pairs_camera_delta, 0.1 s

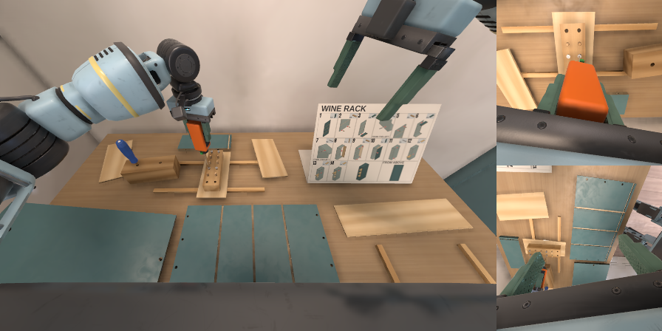R 189 -122 285, -17 68 71, 35 72 -60, 108. L -151 -93 518, 0 64 77, -97 -18 15, 42. Base. Head 0 50. Camera 562, 0 -64 -77

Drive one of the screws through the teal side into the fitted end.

R: position x=+0 y=-1 z=+0 | L: position x=-1 y=+3 z=+5 rotation rx=-0.2 ry=+0.0 rz=+0.1 grip=-9 | base forward=+0 left=+0 turn_left=+0.0
